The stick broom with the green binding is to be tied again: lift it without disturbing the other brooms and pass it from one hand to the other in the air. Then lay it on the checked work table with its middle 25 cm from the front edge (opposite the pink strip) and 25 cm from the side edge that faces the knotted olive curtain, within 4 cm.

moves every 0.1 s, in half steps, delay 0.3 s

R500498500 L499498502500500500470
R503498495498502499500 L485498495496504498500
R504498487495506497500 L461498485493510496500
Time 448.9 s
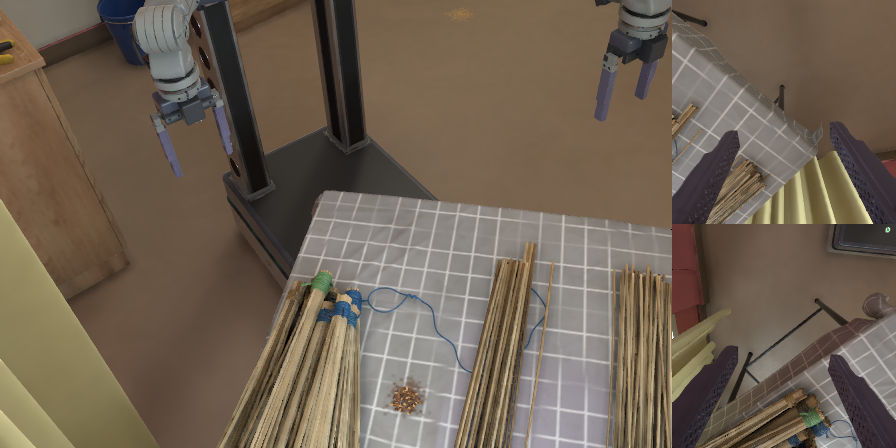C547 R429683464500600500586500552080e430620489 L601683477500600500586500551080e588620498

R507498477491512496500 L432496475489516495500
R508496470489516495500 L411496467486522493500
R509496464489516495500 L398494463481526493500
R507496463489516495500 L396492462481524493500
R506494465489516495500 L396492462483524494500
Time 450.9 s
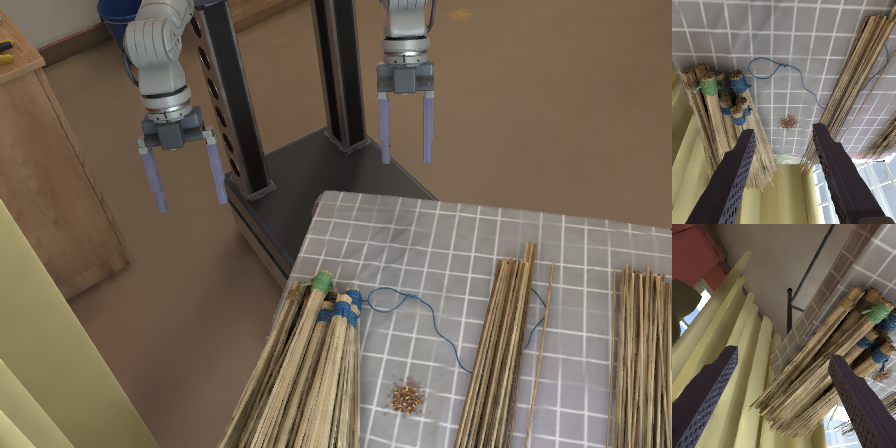C547 R429679434503594467600500509080e428620480 L509675445494588452599499487050e513620500

R491490478491512500500 L401482484487518505500
R493490483493510501500 L419484489489514504500
R495492488496506500500 L447488494494510504500
L479494498
hold
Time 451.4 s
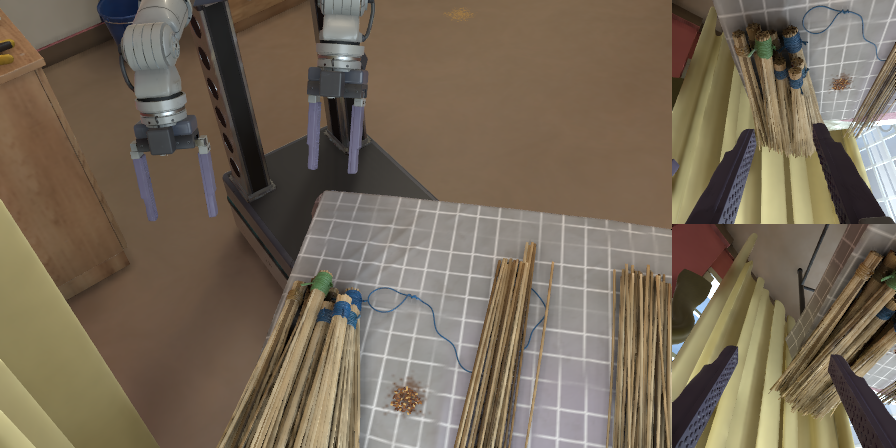C547 R427677427499591459600500498080e428620478 L481671440484581444596500472050e495620500

hold
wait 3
R503498504 L503498504
hold
hold
hold
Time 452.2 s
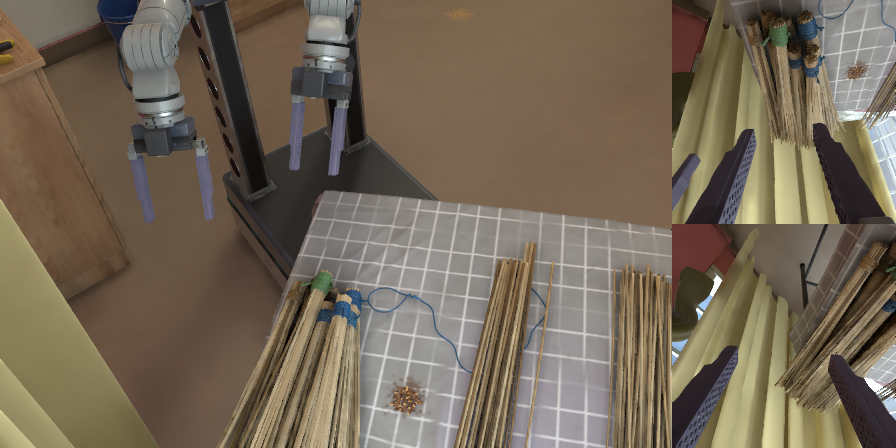C547 R426677426499591458600500496080e428620478 L477670439481580443595500469050e491620500

R502498501
R502504501e502508501 L502504501e499508502
R502514501e501518503 L502514501e499518502
R502526501e501530503 L502526501e499530502
R502536501e502538501 L502536501e499538502
R502546501e501544498 L501546503e498544499
R501554503e501546494 L501554503e498546495
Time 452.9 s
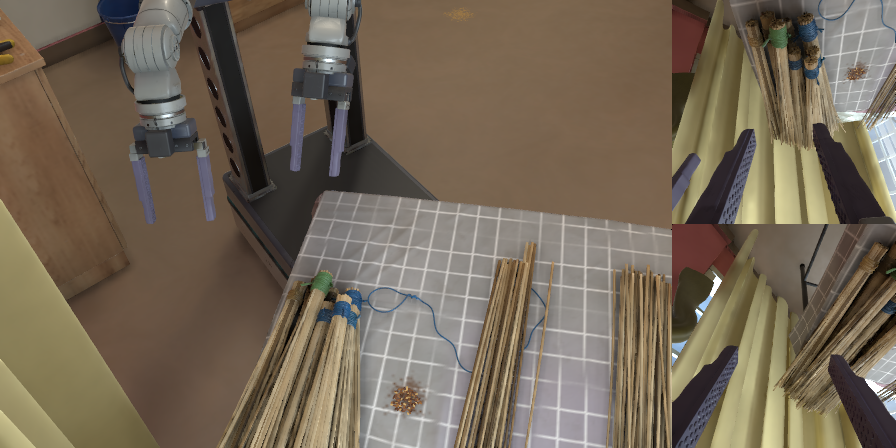C547 R426678426499591458600500496080e428621478 L477671439481580443595500469050e491621500

R501556503e501546494 L502556501e496546494
R501552503497500501500e501546498 L502552501e497546496
R502554501e501546498 L501552503e498546499
R502552501e501546498 L501550503e498546499
R502554501e499546497 L502552501e499546497
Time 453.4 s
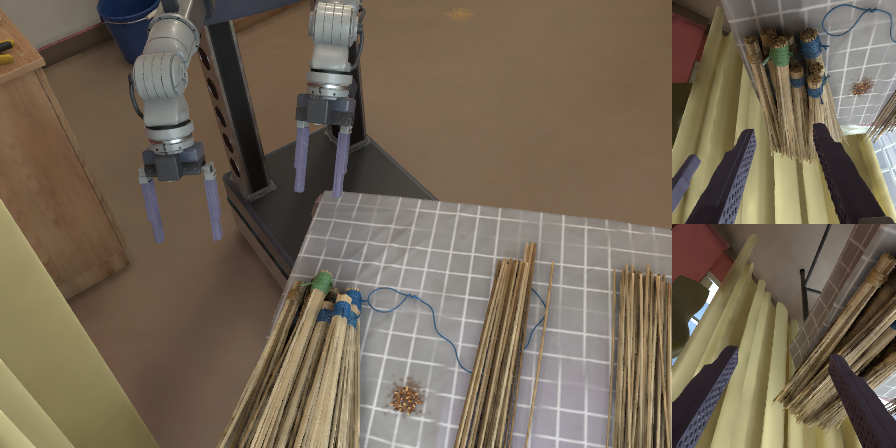C547 R426690426499591459600500496080e428633477 L477683439482581444595500469050e491633499

R501554503e498546499 L502552501e499546497
R501554503e500546500 L502552501e498546499
R502552501e500546500 L501550503e499546502
R502554501e501546498 L501552503e498546499
R502554501e499546497 L502552501e498546499
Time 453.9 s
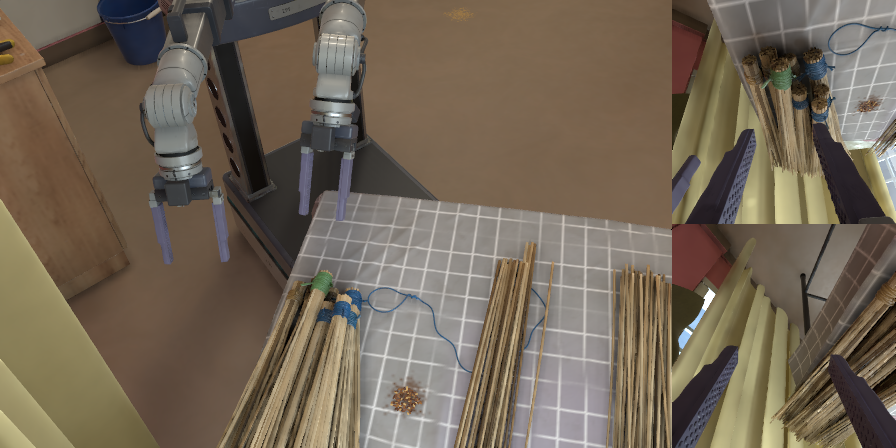C547 R426702426498591459600500496080e428645477 L477696439482581444595500469050e491645499

R500554500e498546499 L502552501e499546497
R499552502e500546500 L502550501e500546500
R501554503e500546500 L501552503e500546500
R501552503e500546500 L502550501e498546499
R502550501e500546500 L502548501e499546502
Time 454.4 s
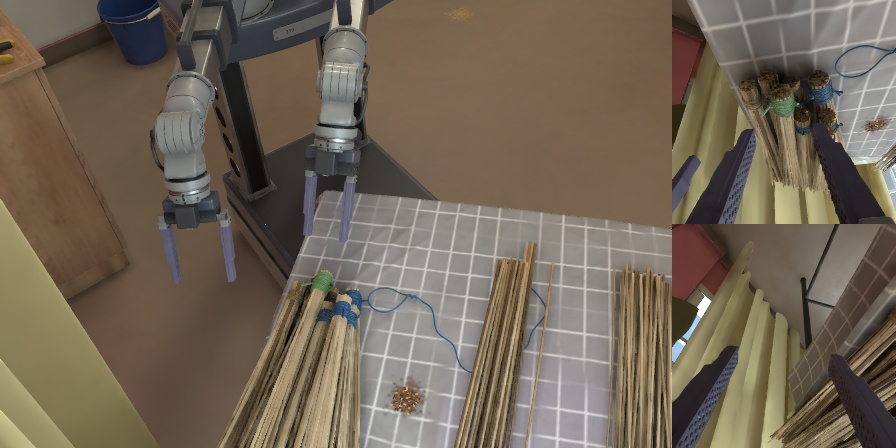C547 R426715426498591460600500496080e428657477 L477708439482581444595500469050e491657499

R502540501e501546507 L502538501e501546507
R502528501e501534507 L501526503e501534507
R502512501e500518504 L501512503e500518504
hold
hold
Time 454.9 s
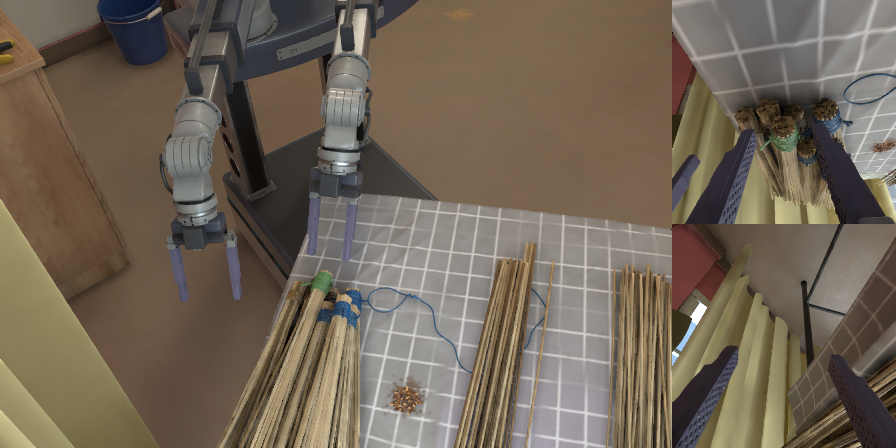C547 R426726426498591459600500496080e428670478 L477719439482581444595500469050e491670500

L499498497
L496504485505500498500
L492512471509500495500
L488514465512500495500
L487514467513500497500
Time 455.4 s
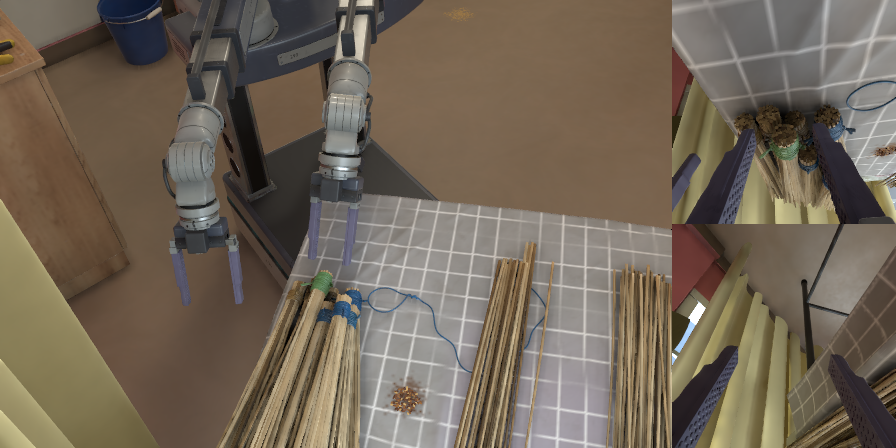C547 R426729426498591458600500496080e428672478 L477722439481580443595500469050e491672500

L491510473510500498500
L495506482505500498500
L499502493503500499500
hold
L504498502500500500500
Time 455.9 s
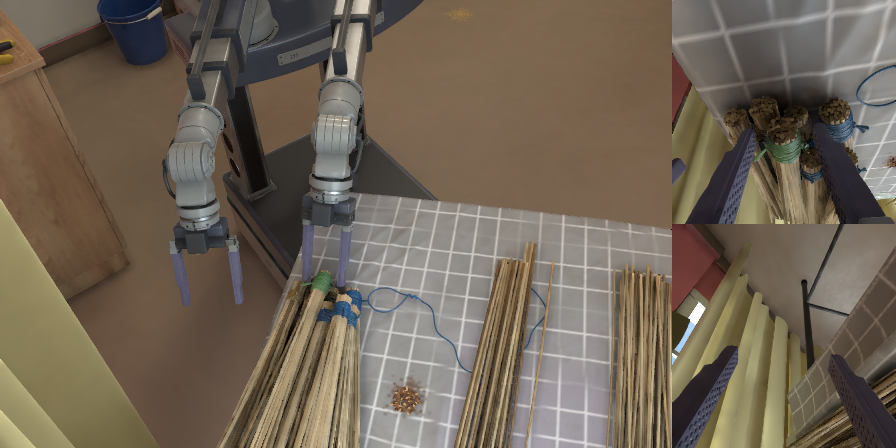C547 R426729426498591458600500496080e428672478 L474726431484586451595500469050e487672487

L502498501500500500460
L502498501500500500460
L501498503500500500460
L501498503
L502498501500500500460
L502498501500500500461
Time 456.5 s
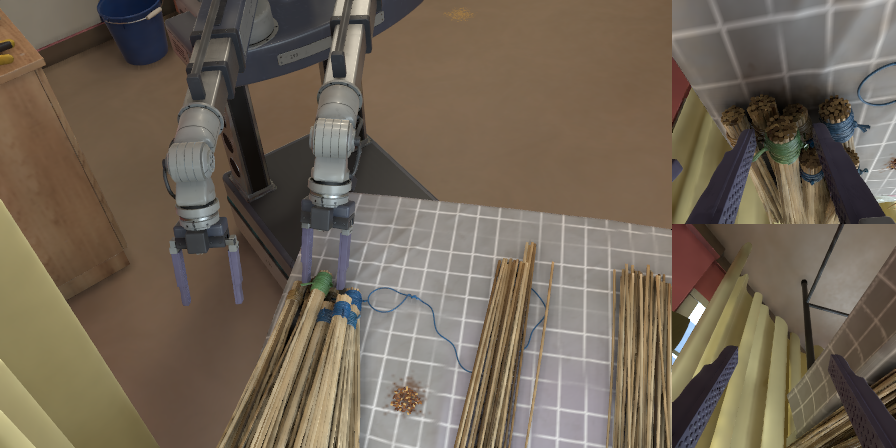C547 R426729426498591458600500496080e428672478 L474726430484586452595500469050e487672485

hold
hold
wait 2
L504496515497500501500
L509494531
L515492550495500502500
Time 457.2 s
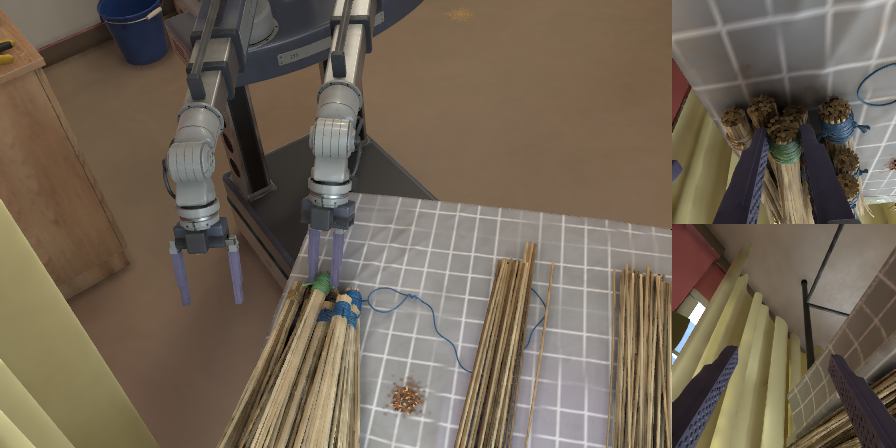C547 R426729426498591458600500496080e428672478 L474726430485587452595500469027e487672485

L521490562495500502500
L522494569
L522496569
L516500557500500500500
L513502542503500499537
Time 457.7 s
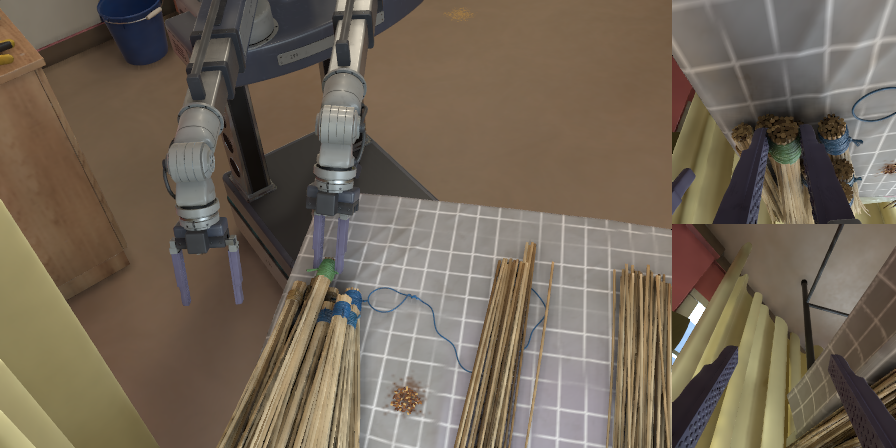C547 R426729426498591458600500496080e428672478 L477726439484586451595500469027e489672495

L506502523
L505500509
hold
hold
hold
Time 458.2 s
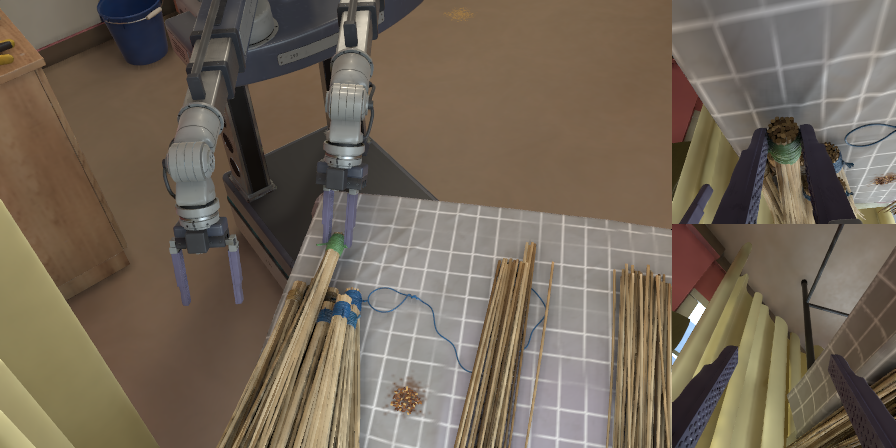C547 R426729426498591458600500496080e428672478 L480726451484586451595500469028e492672507

hold
hold
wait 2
L491500473502500501500
L483504449504500500500
L482504446505502498500
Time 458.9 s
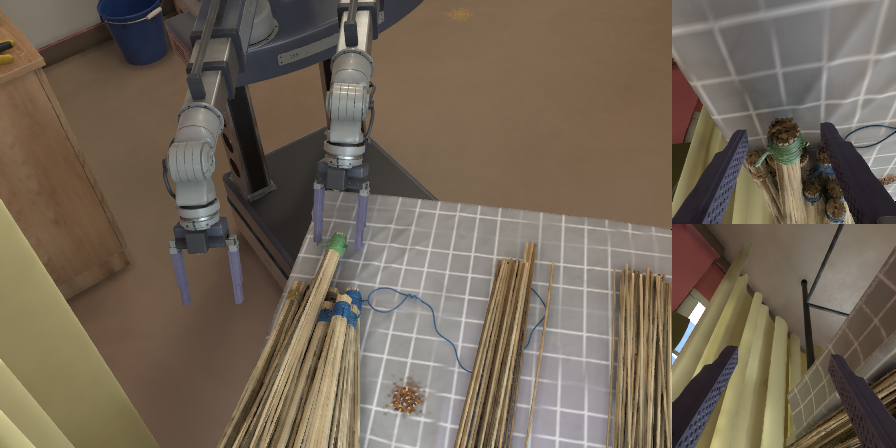C547 R426729426498591458600500496080e428672478 L480726452484586451595500469064e492672507

L487502463
L494500481
hold
hold
L501498503500500500460
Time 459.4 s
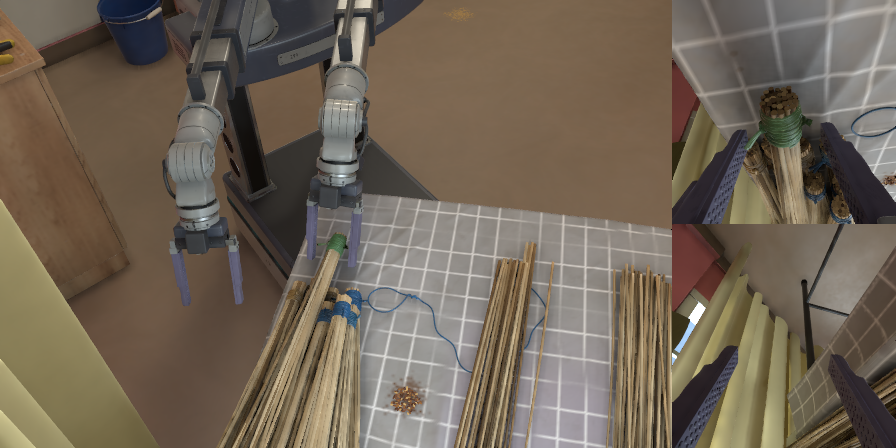C547 R426729426498591458600500496080e428672478 L477727443485587454595500468064e490672496

L502498501500500500460
L502498501500500500460
hold
L502498501499500502460
L502498501499500502460
L502498501500500500464
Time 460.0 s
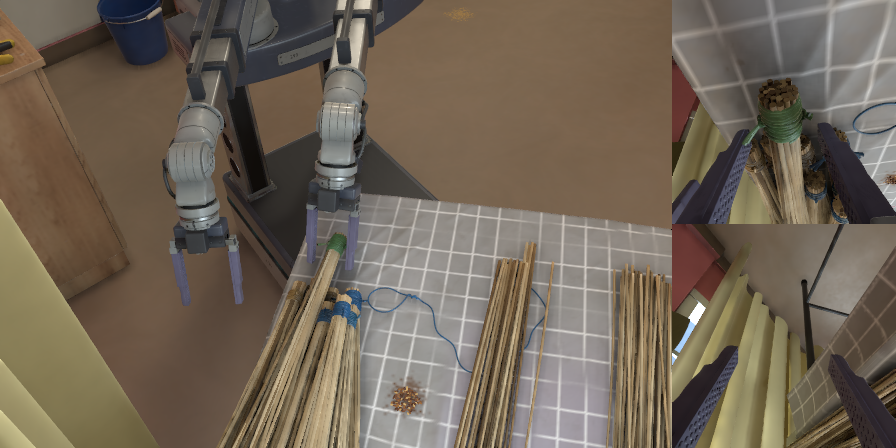C547 R426729426498591458600500496080e428672478 L477727441485588454595500468054e489672495

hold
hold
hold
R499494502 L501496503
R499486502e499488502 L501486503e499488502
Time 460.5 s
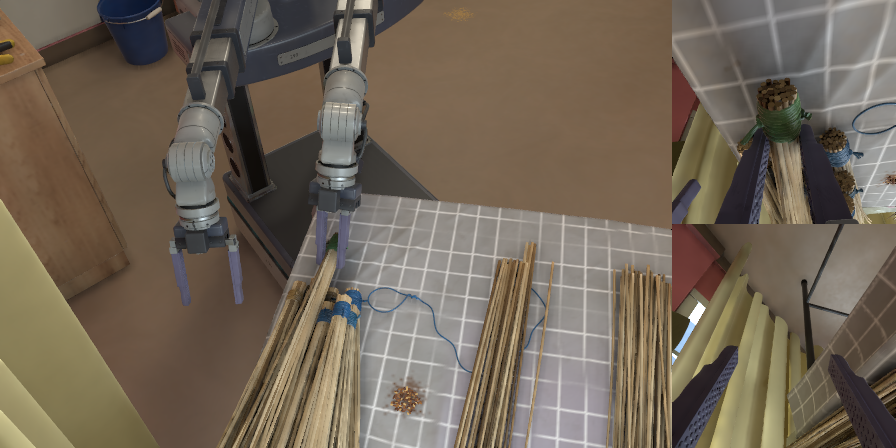C547 R426729426498591458600500496080e428672478 L477727441484588454595500468025e489672495

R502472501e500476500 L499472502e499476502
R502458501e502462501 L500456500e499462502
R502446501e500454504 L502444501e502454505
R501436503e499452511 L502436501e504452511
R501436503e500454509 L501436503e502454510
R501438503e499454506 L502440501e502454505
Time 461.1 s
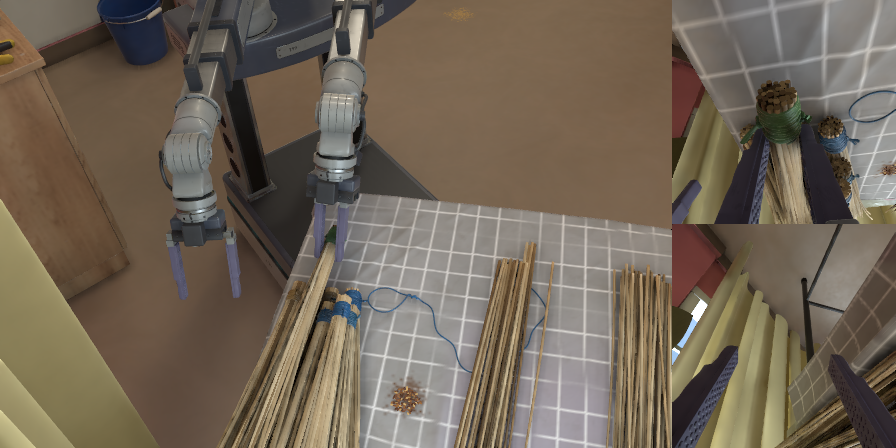C547 R426723426498591458600500496080e428667478 L477721441484588454595500468026e489667495

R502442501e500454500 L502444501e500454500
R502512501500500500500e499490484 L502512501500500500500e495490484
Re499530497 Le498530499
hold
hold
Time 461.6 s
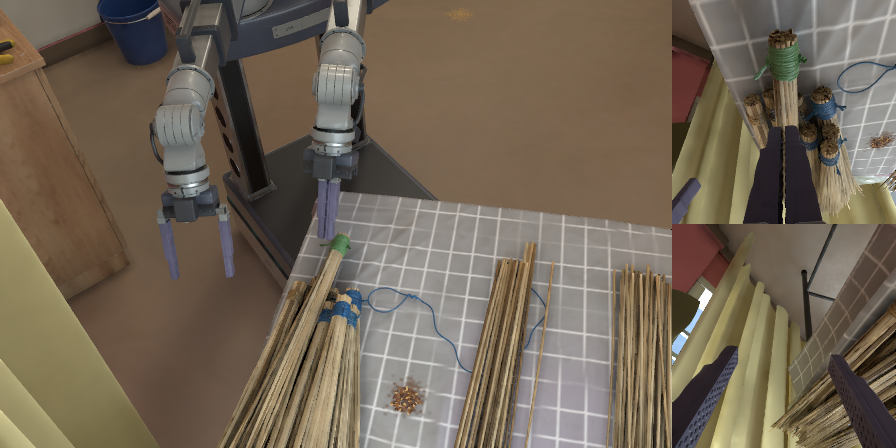C547 R426710427498590456600500496080e428655479 L477708441484587453595500468000e490655496

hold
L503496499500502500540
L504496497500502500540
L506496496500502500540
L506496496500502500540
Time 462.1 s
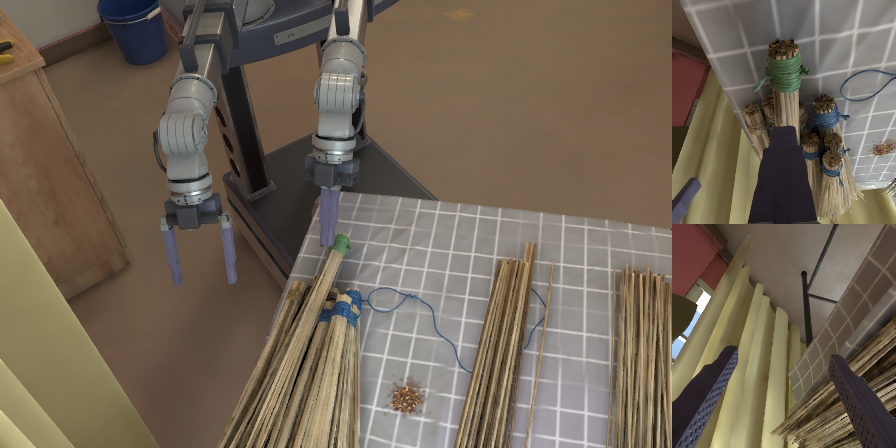C547 R426715427498590456600500496080e428659479 L477713441484587453595500468000e490659496

L505496498500502500540
L502496501500500500540
L501496503500500500540
L501498503500500500532
L502498501
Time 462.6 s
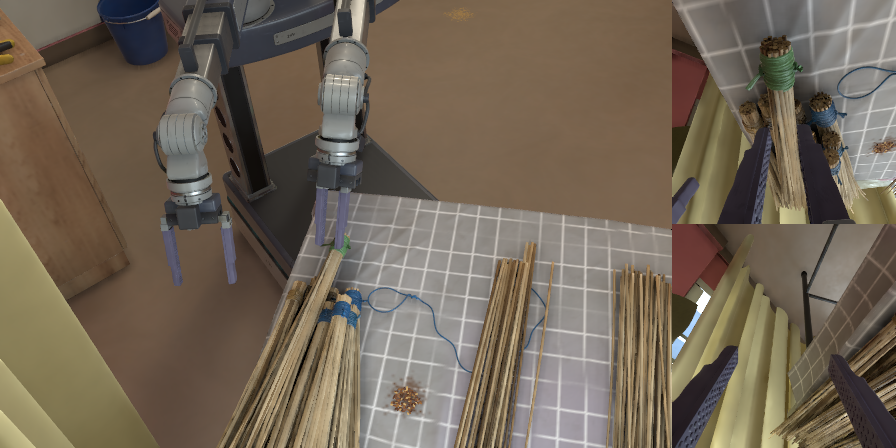C547 R426715427498590456600500496080e428659479 L478713440483587453594500466028e491659495

hold
hold
R501502503 L502502501
R501514503e500518500 L502514501e500518500
R500532500e501532498 L502532501e500532500
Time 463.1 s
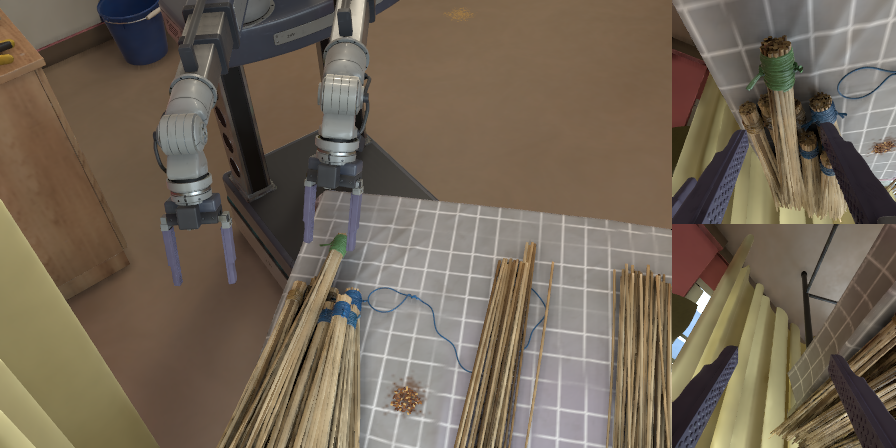C547 R426715427498590456600500496080e428659479 L478713440483587453594500466064e491659495

R500546500e500544496 L502546501e499544497
R502552501e500548496 L501552503e500548496
R502548501e501546498 L501548503e499546497
R502538501e501542503 L500538500e501542503
R501520503e501524503 L500520500e501524503
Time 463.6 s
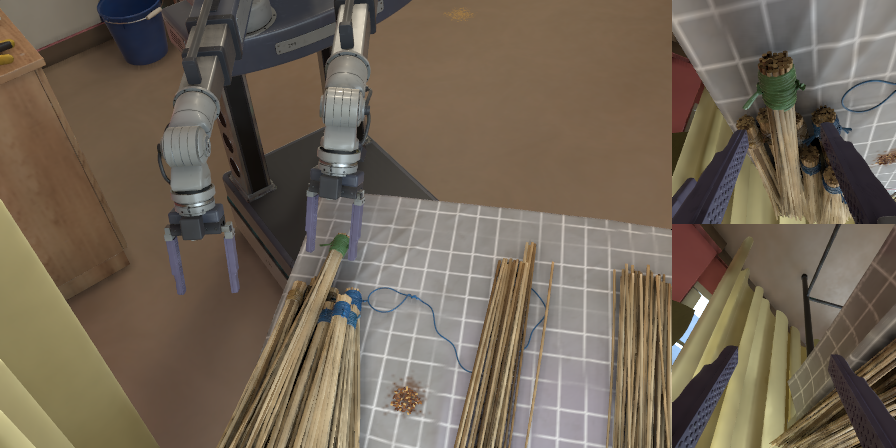C547 R426723427498590456600500496080e428665479 L478721440483587453594500467064e491665495

hold
hold
hold
hold
L502498501500500500460
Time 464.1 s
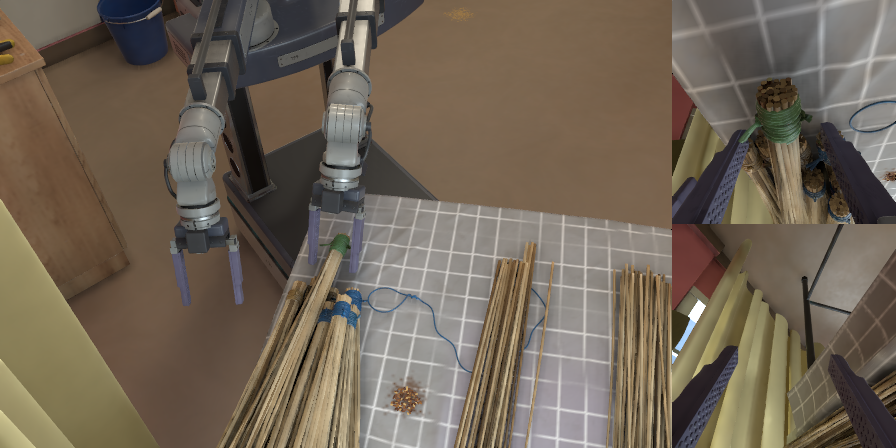C547 R426729427498590456600500496080e428673479 L478727440483587453594500466064e491673495

L502498501500500500460
L502498501500500500460
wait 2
L501498503500500500460
L501498503500500500460
L501496503500500500461
hold
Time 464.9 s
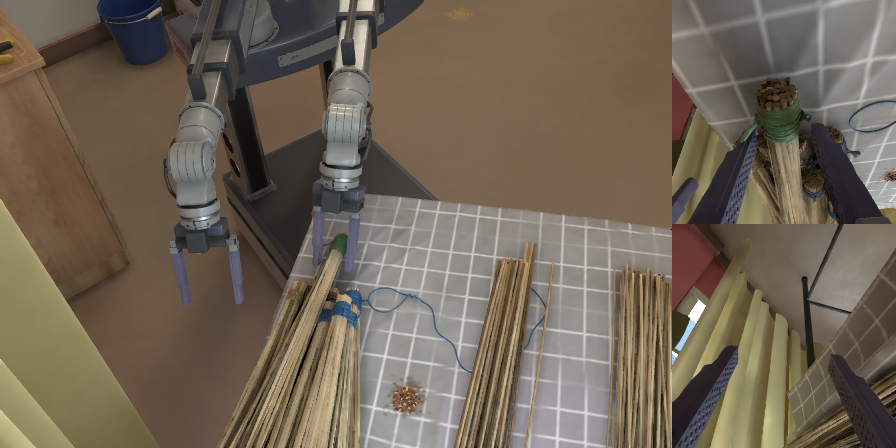C547 R426729427498590456600500496080e428673479 L478727440483587453594500466044e491673495

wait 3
R502496501
R502488501e500490500 L502486501e502490501
R502474501e500478500 L502474501e502478501
R500460500e500464500 L500458500e502464501
R499448502e500456504 L500446500e502456505
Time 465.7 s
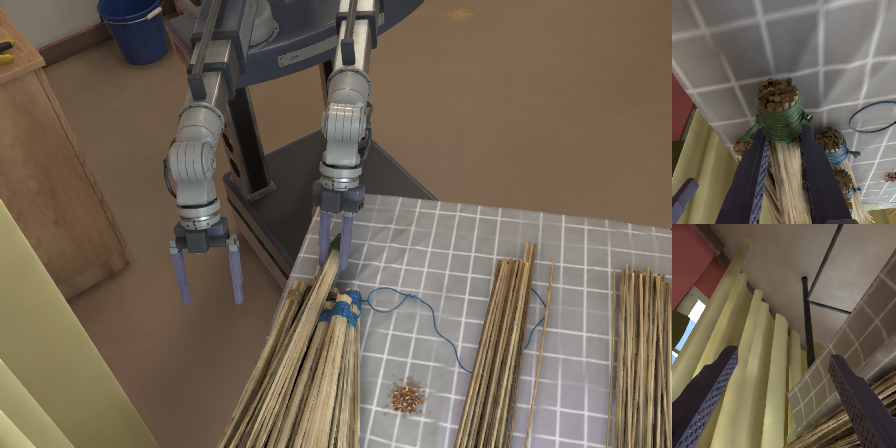C547 R426729427498590456600500496080e428673479 L478727440483587453594500467025e491673495

R501438503e500452509 L502436501e504452511
R501436503e502454510 L501436503e505454512
R502440501e500454504 L502438501500500500500e503454508
R502440501e500454500 L502438501e502454505
R502444501e500454500 L502442501e503454504
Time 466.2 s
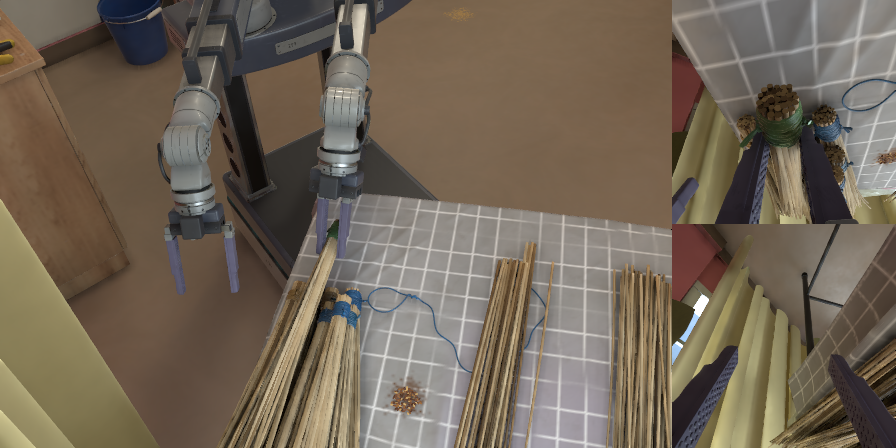C547 R426720427498589455600500496080e428664480 L478718440483586453594500466025e491664495

R502442501e500454500 L501442503e500454504
R502442501e500454500 L501442503500500500500e500454504
R501440503e501454503 L502438501e502454505
R501442503e499454502 L502440501e501454503
R502442501e500454500 L500442500e500454500
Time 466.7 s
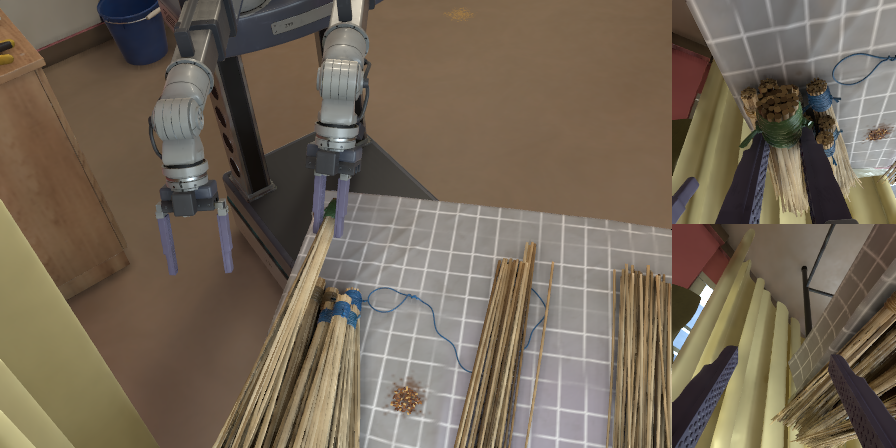C547 R426708427498589455600500496080e428651480 L478706440483586452594500466025e491651495

R500448500e500454496 L500448500e499454497
R502458501e499458493 L502458501e497458492
R501474503e500474496 L501474503e498474495
hold
hold
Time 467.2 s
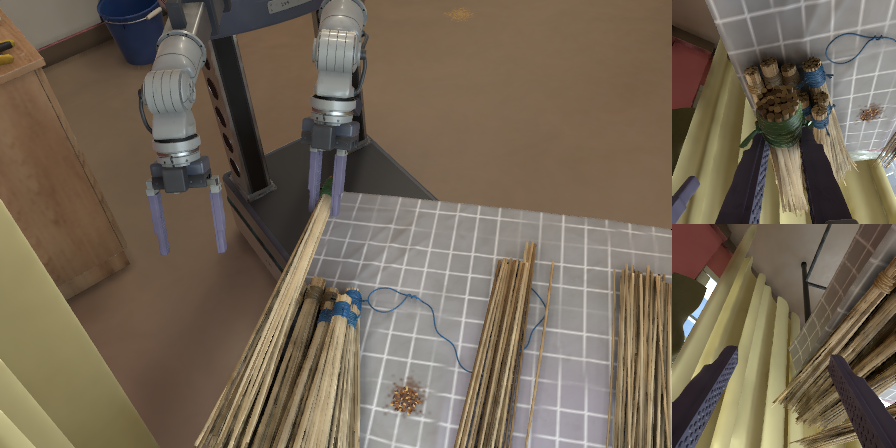C547 R426695427498589455600500496080e428639480 L478693440483586452594500466025e491639495

L502498501
hold
hold
R527496500500502500500 L519494507
R556496499500506500500 L539494512495500502500
R586490489495510502500 L559492520
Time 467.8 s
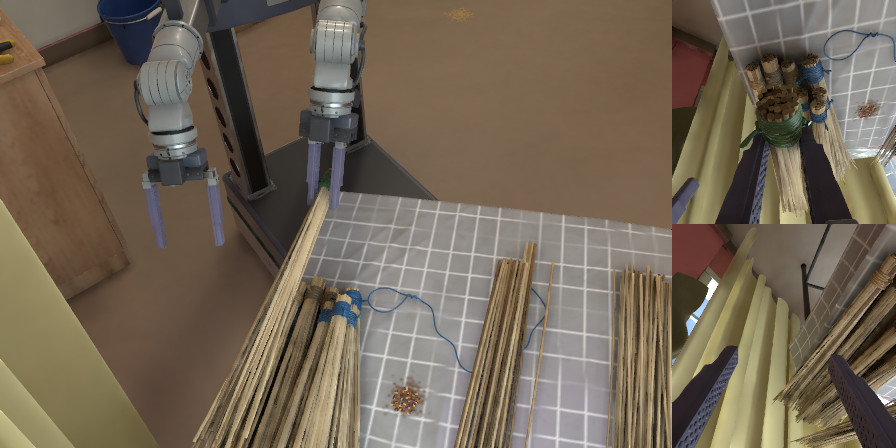C547 R426692427498590456600500496080e428636479 L478690440483587453594500466025e491636495

R598484477487512503500 L566490524494500504500
R600474465479512503500 L570490526492498503500
R595468456474510503500 L570490526
R593458448470510503500 L569492527495498502500
R591452447467510504500 L571492528
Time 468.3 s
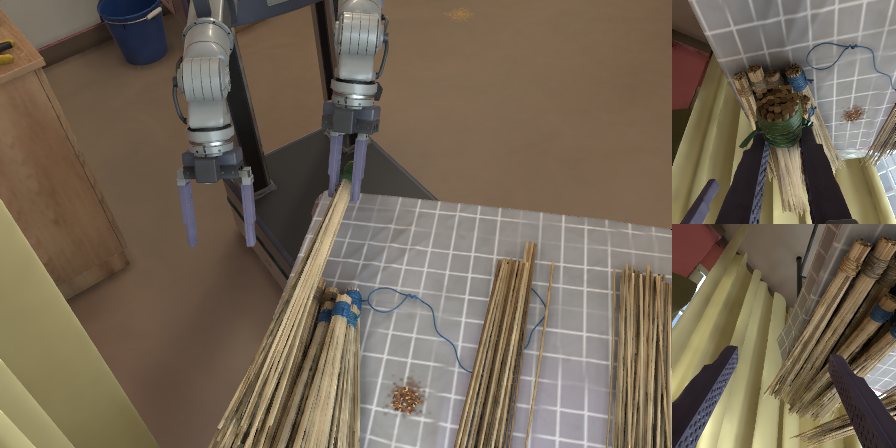C547 R442691424495588453599501490080e443635479 L488689444482585451594500466025e500635500

R591450451468512506500 L572494531
R592450458470512507500 L577496534
R597460470477512506500 L578496536
R604470484485512504500 L582496538
R606484494490512502500 L582496538
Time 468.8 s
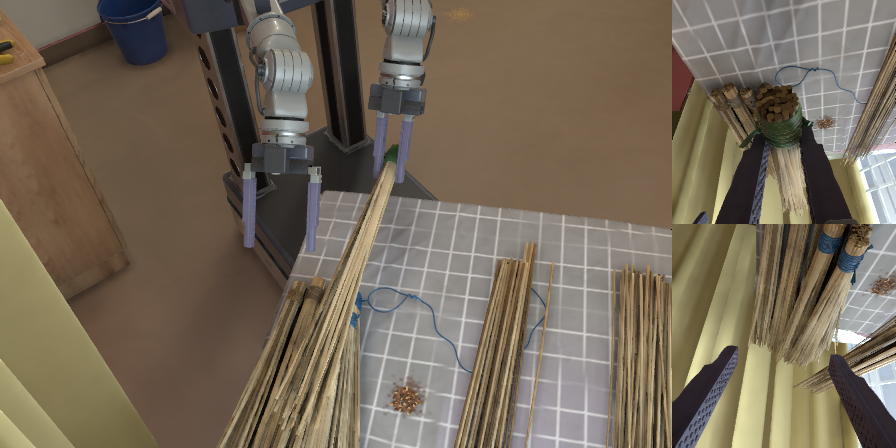C547 R466681412486572433598500480080e467635478 L506688451481584448594500467025e516635508

R606492503497512501500 L579496534
R606504510504510497500 L564496529
R606514516509506495500 L545496522
R599528526519502494500 L523494511
R590540540527500491500
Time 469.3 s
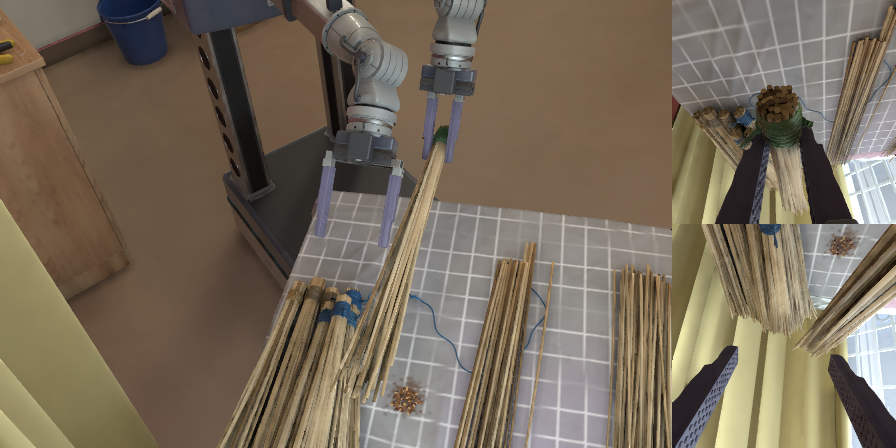C547 R492675408476563426595500469080e495636476 L526688461481583448594500467025e532636517

R563548553532500489500
R535548560533500487500 L497496501
R520542554530498488500
R514530545525500490500
R509516527514500494500
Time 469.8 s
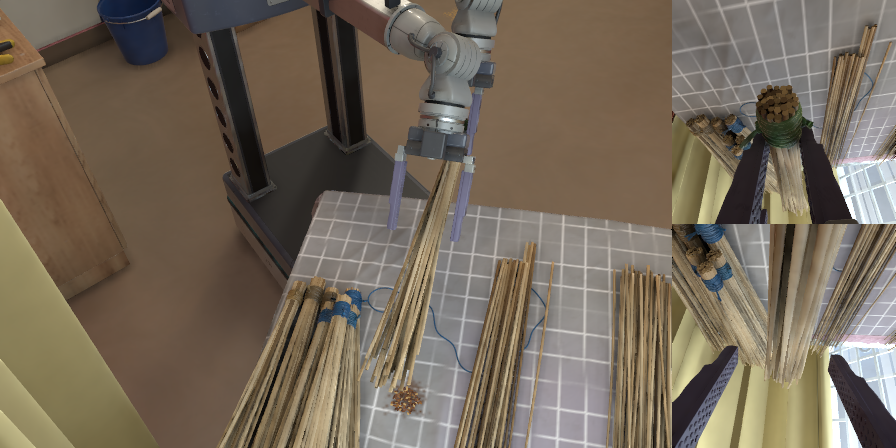C547 R516683416478576439594501466080e515635475 L533688463482584449594500467025e537635520

R504506511
hold
hold
hold
hold
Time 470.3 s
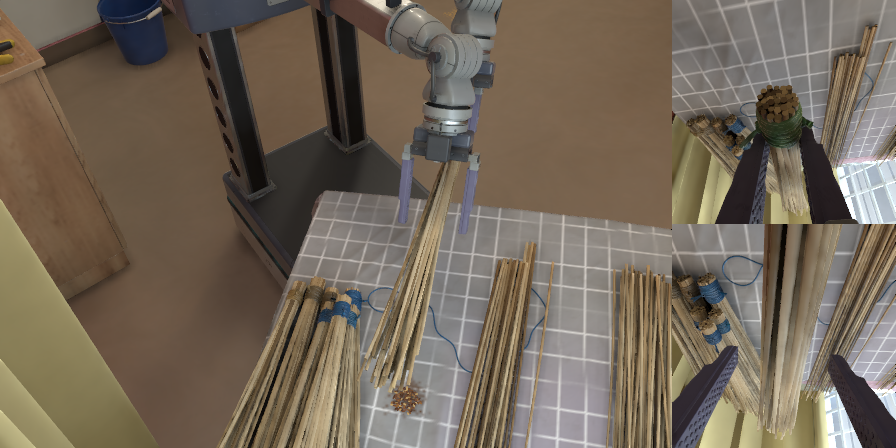C547 R519690425483587453594500467080e515635475 L533688463482584449594500467025e537635520

hold
L497496501496500500500
hold
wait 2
R499496502500500500460
R499496502500500500460
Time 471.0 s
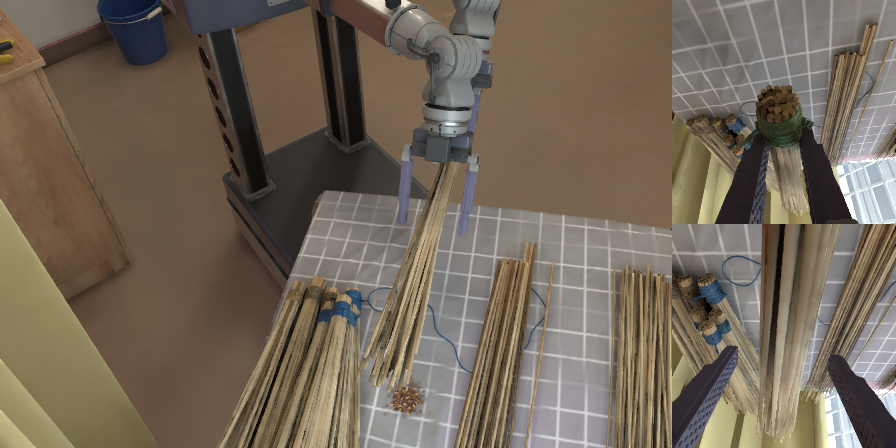C547 R519690425483587453594500467080e515636475 L532688463482583448594500467025e537636520

R499496502500500500460
hold
R502498501502500501460
R502496501502500501460
R500496500500500500460
R499496502501500498460
R499496502501500498460
R499496502500500500490
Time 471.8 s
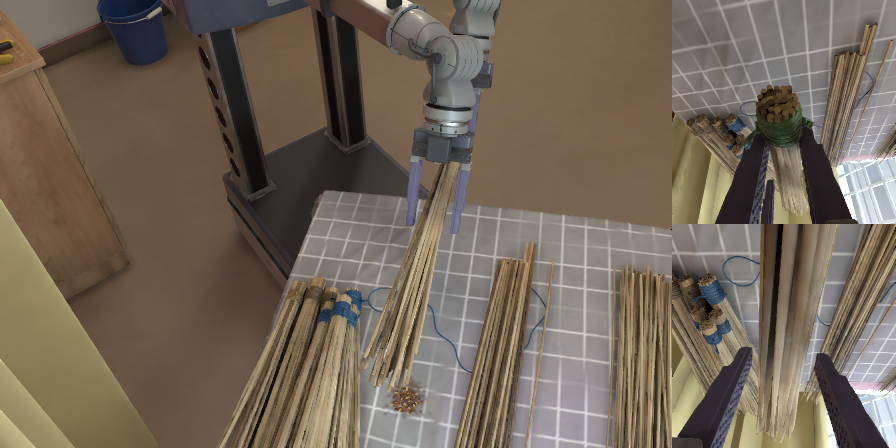C547 R519690425483587454594501467055e515636474 L532688463482583448594500467025e537636520

R499496502500500500490 L500494500
R499496502500500500490
hold
hold
hold
hold
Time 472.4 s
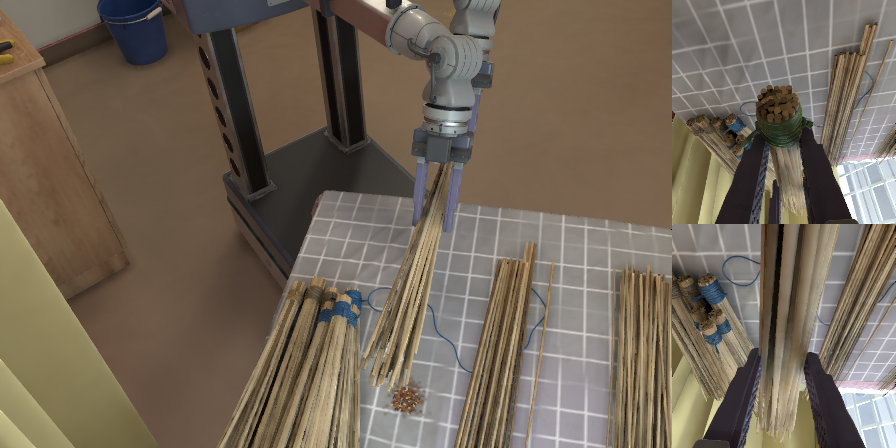C547 R519690425483587454594500466035e515636475 L532688463482583448594500467025e537636520

L500496500500500500540
L500496500500500500540
L500496500500500500540
L499494502500500500540
L499494502500500500540
L499496502500500500540
L499498502500500500535
L499498502
